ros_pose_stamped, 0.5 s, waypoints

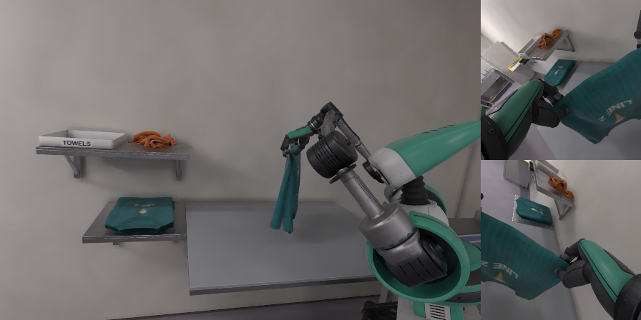R 562 -283 1194, 8 8 -99, 97 23 9, 3, tips 15 41 122, 19 60 125, 4 59 124, -12 56 122, -28 57 109. L 509 -78 1192, 13 -7 -99, -97 -23 -11, 2, tips 18 -41 123, 22 -60 126, 4 -58 125, -13 -53 122, -28 -55 109. Base. Camera 137 896 1354, 52 -83 -19, -84 -54 9
right_pose: {position: {x: 0.5621, y: -0.2828, z: 1.1945}, orientation: {x: 0.620, y: 0.783, z: 0.056, w: 0.004}}
right_gripper: {position: 0.0033}
right_thumb: {thumb_x: 0.0151, thumb_y: 0.0412, thumb_z: 0.1223}
right_index: {index_x: 0.0193, index_y: 0.0597, index_z: 0.1250}
right_middle: {middle_x: 0.0043, middle_y: 0.0595, middle_z: 0.1244}
right_ring: {ring_x: -0.0122, ring_y: 0.0563, ring_z: 0.1224}
right_little: {little_x: -0.0280, little_y: 0.0566, little_z: 0.1092}
left_pose: {position: {x: 0.5095, y: -0.0775, z: 1.1920}, orientation: {x: -0.780, y: 0.621, z: -0.070, w: 0.013}}
left_gripper: {position: 0.0023}
left_thumb: {thumb_x: 0.0184, thumb_y: -0.0415, thumb_z: 0.1226}
left_index: {index_x: 0.0221, index_y: -0.0598, index_z: 0.1256}
left_middle: {middle_x: 0.0043, middle_y: -0.0577, middle_z: 0.1248}
left_ring: {ring_x: -0.0126, ring_y: -0.0531, ring_z: 0.1219}
left_little: {little_x: -0.0280, little_y: -0.0547, little_z: 0.1095}
base: {forward: 0.0000, left: 0.0000, turn_left: 0.000}

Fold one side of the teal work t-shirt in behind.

right_pose: {position: {x: 0.5558, y: -0.2564, z: 1.2213}, orientation: {x: 0.656, y: 0.746, z: 0.104, w: 0.050}}
right_gripper: {position: 0.0000}
right_thumb: {thumb_x: 0.0191, thumb_y: 0.0680, thumb_z: 0.1085}
right_index: {index_x: 0.0196, index_y: 0.0419, index_z: 0.1179}
right_middle: {middle_x: 0.0047, middle_y: 0.0514, middle_z: 0.1208}
right_ring: {ring_x: -0.0122, ring_y: 0.0543, ring_z: 0.1214}
right_little: {little_x: -0.0279, little_y: 0.0565, little_z: 0.1093}
left_pose: {position: {x: 0.5240, y: -0.0477, z: 1.2196}, orientation: {x: -0.747, y: 0.652, z: -0.115, w: 0.061}}
left_gripper: {position: 0.0000}
left_thumb: {thumb_x: 0.0189, thumb_y: -0.0680, thumb_z: 0.1084}
left_index: {index_x: 0.0201, index_y: -0.0408, index_z: 0.1176}
left_middle: {middle_x: 0.0045, middle_y: -0.0490, middle_z: 0.1207}
left_ring: {ring_x: -0.0126, ring_y: -0.0521, ring_z: 0.1219}
